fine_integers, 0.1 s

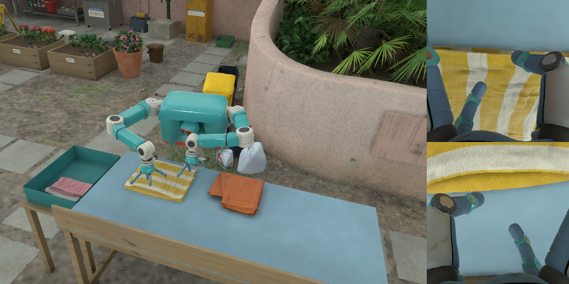R 533 -181 904, 0 1 -100, 87 49 1, 45, tips 0 -29 123, 96 0 108, 0 29 124, -96 0 109. L 403 43 897, 4 2 -100, 77 63 4, 45, tips 0 29 123, 92 0 112, 0 -29 124, -95 0 110. Base. Camera 1906 287 2095, -84 -7 -54, -12 99 5
53255,-18080,90447,-15874,-27065,-161,4478,0,-2933,12335,9600,0,10823,0,2885,12359,-9576,0,10902,40259,4297,89703,13322,28171,477,4475,0,2893,12312,9240,0,11187,0,-2922,12362,-9492,0,10976,0,0,0

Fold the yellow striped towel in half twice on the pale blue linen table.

53076,-15516,90238,-13619,-28295,-317,4493,0,-2943,12334,9545,0,10892,0,2897,12353,-9604,0,10876,38175,4394,89322,11537,28995,242,4491,0,2903,12311,9619,0,10795,0,-2934,12357,-9703,0,10767,-15,0,0
